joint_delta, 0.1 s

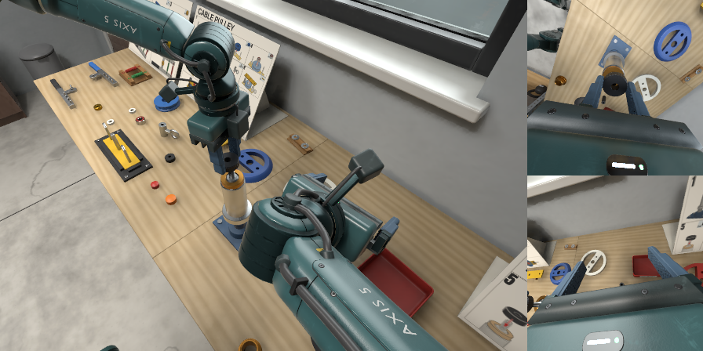R joints 100 57 -115 126 25 -67 -84, 526 -231 292, 82 -6 -57, -8 -100 -2, 110. L joints 109 4 -125 74 -60 66 156, 511 11 249, 0 0 -100, 99 14 0, 40. Torso joints 482. Base. Camera 242 -299 654, 51 42 -75, 61 -79 -3

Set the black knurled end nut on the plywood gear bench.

L514535478521508490469491 B500500500
